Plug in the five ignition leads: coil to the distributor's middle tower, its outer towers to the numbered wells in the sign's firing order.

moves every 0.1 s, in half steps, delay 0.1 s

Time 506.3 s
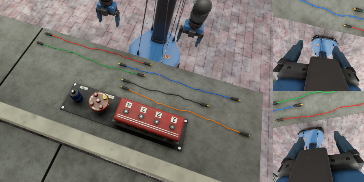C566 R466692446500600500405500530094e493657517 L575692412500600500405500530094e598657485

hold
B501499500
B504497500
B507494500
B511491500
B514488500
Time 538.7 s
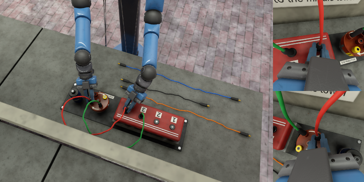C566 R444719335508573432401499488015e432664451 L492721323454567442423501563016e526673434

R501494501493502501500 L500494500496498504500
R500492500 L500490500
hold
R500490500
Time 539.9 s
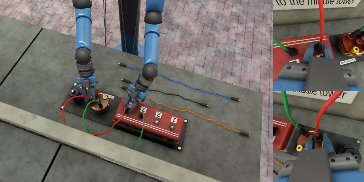C566 R444718335507571429401499489029e432667457 L492719324453565441422501563030e527674439

R495460566512492511500 L541458555505510485500
R496454571519486515500 L544452558507514475500
R496454571523484517500 L544454555510518469500
R495460569526482520511 L541460552512518468510
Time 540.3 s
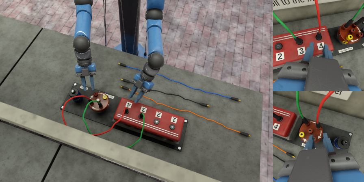C566 R443709350506577436402493482029e431672466 L501709336457572445427508568030e529677447

R491474567527482521500 L534470547512518468500
R487486563526484520500 L529484544510518469500
R484498560526482520500 L522498539510520469500
R480508558526482520500 L515510538510520467500
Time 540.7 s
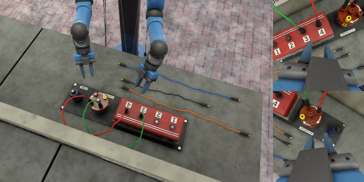C566 R442702363502586450406484469032e431673469 L509702345467583455438517577040e529677448

R477516555526482520500 L511516533510518467500
R477522553527482521500 L511520530510518469500
R477522550526482520500 L511522528510518469500
R479520548526484520500 L508520527510518469500
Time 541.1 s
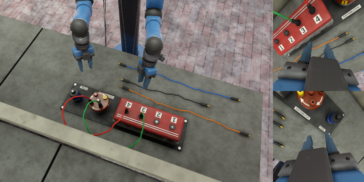C566 R437705377493595469416478451040e431674470 L513705354485593466458525587040e528677449

R479518546524484521500 L508518527509518468500
R481516541523484520500 L510518526509518471500
R482514537520486517500 L507514523509514474500
R487512530516488512500 L505512517507512478500
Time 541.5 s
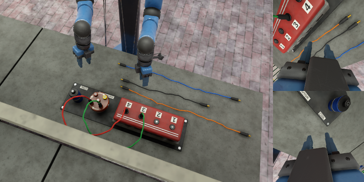C566 R432709387481597485426476437040e432674472 L515710359503596473477527594040e526678450

R492508521512492508500 L505508512504508486500
R495504512508496506500 L504504507503504492500
R497502505 L501502504502502496500
hold
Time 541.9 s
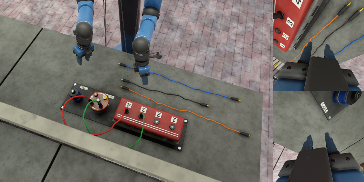C566 R430711392475597493433477430040e432675472 L516711362514596476486525596040e525678451

L500500500
hold
hold
B500504500
B500510500
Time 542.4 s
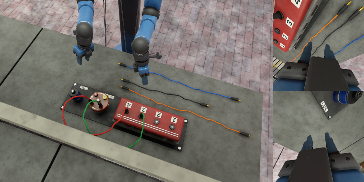C566 R430711392474596494433478430040e432675472 L516712362514596476487525596040e525678451

B499518500
B498526500
B498533500
B497538500
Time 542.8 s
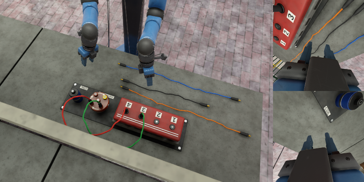C566 R436711391475597494432478430040e439675471 L522711361515596476487526596040e532678449

B497542500
B497547500
B497550500
B496552500
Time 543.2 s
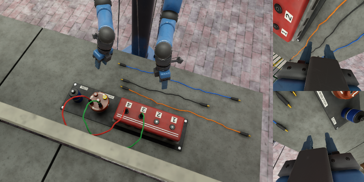C566 R457711385474596494433478430040e457675466 L544711356514596476487526596040e550678445

B496553500
B497554500
B497554500
B496552500
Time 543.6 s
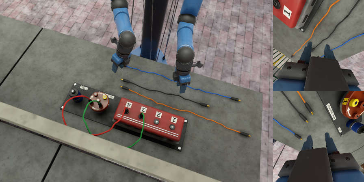C566 R481711380474596494433477430040e481675460 L567712350514596476487525596040e573678439

B496549500
B497544500
B498540500
B498534500
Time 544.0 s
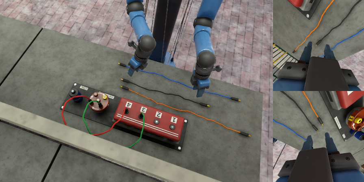C566 R502711375474596494433477430040e502675455 L588712345514596476487525596040e595678434

B498528500
B498522500
B499515500
B500507499
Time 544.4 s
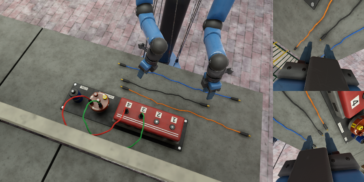C566 R513711372474596494433477430040e515675452 L599712342514596477487525596040e608678431

hold
hold
hold
hold
